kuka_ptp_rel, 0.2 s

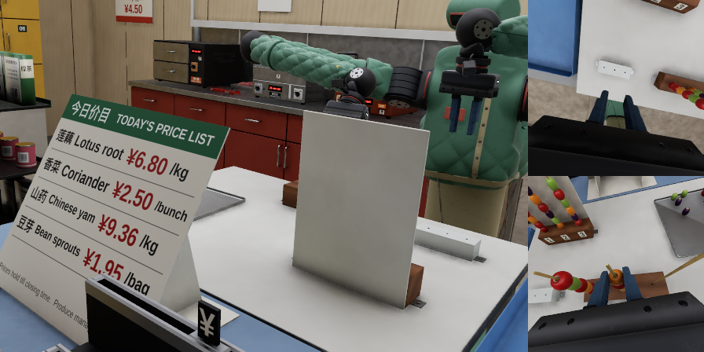R joints 117 62 -113 136 53 -74 -94, 688 -262 197, 71 -6 -71, -8 -100 0, 24. L joints 107 33 -90 102 -74 96 -121, 745 58 289, 0 0 -100, -16 -99 0, 28. Torso joints 612. Base. Camera 1923 207 476, -84 -46 -28, -49 87 5

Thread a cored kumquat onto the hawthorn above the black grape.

R: PTP_REL {A1 -0.34, A2 0.07, A3 -0.13, A4 0.06, A5 -0.43, A6 0.11, A7 0.19}
R: GRIP(41.2)
